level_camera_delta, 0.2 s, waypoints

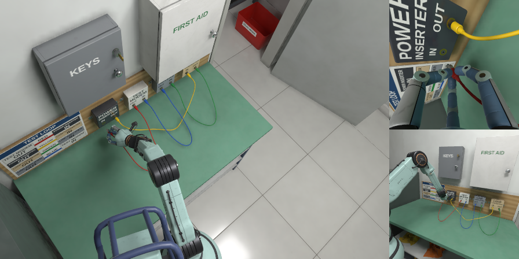R -228 1539 728, -68 56 47, 26 79 -55, 10, tips 0 -12 144, 13 3 145, -13 2 145. Base. Camera 1677, 12 89 45, 99 -13 0

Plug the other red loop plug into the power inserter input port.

R496501509500505501491t500501499i489498495m512499495 B500500500
